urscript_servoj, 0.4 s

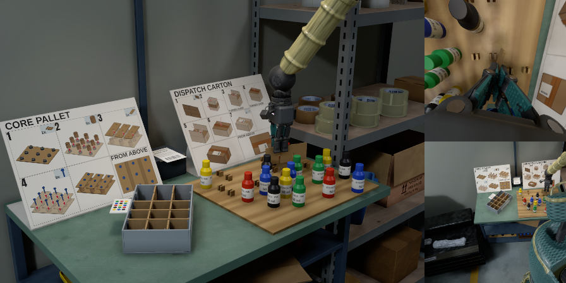R joints 133 29 -8 95 -23 -35 -50, 719 -540 89, -1 0 -100, 66 -75 -1, 3. Torso joints 731. Base. Camera 368 1042 670, 33 -88 -33, -94 -35 0
servoj([2.3160, 0.5139, -0.1442, 1.6569, -0.4040, -0.6100, -0.8729])
rq_move(248)
set_torso([0.731])
set_base([0.000, 0.000, 0.0000])

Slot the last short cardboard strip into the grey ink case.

servoj([2.3251, 0.5114, -0.1454, 1.6585, -0.4030, -0.6176, -0.8724])
rq_move(255)
set_base([0.000, 0.000, 0.0003])
